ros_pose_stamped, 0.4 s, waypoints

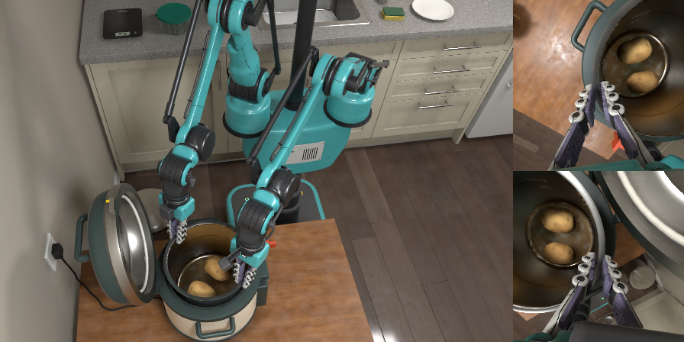R 459 -447 283, 10 -9 -99, -70 -71 0, 11. L 616 -286 285, 10 -11 -99, -69 -72 1, 11. Camera 1132 -383 1399, -61 13 -78, 17 98 4
right_pose: {position: {x: 0.4590, y: -0.4471, z: 0.2834}, orientation: {x: 0.924, y: -0.377, z: 0.063, w: 0.025}}
right_gripper: {position: 0.0110}
left_pose: {position: {x: 0.6161, y: -0.2860, z: 0.2846}, orientation: {x: 0.925, y: -0.373, z: 0.066, w: 0.033}}
left_gripper: {position: 0.0109}

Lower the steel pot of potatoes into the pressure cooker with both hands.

right_pose: {position: {x: 0.4580, y: -0.4450, z: 0.2509}, orientation: {x: 0.923, y: -0.379, z: 0.061, w: 0.030}}
right_gripper: {position: 0.0000}
left_pose: {position: {x: 0.6156, y: -0.2837, z: 0.2526}, orientation: {x: 0.925, y: -0.373, z: 0.067, w: 0.028}}
left_gripper: {position: 0.0000}
